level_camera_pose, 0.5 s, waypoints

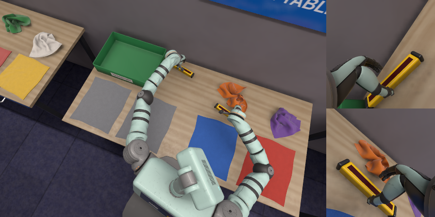R 429 1064 357, 0 100 0, 64 0 77, 58, tips 13 4 105, 18 74 105, 3 75 105. L 121 1061 706, 0 100 0, -58 0 -81, 58, tips 13 -4 105, 18 -74 106, 3 -74 105. Base. Camera 1122, 0 94 34, 100 0 0
R607766339500600500564500577058t500500500i500500500m500500500 L530765426500600500442500419058t500500500i500500500m500500500 B500500500

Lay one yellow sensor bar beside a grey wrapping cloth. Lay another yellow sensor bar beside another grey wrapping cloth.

R607776339500600500564500577058t500501500i500501500 L529775427500600500442500419058
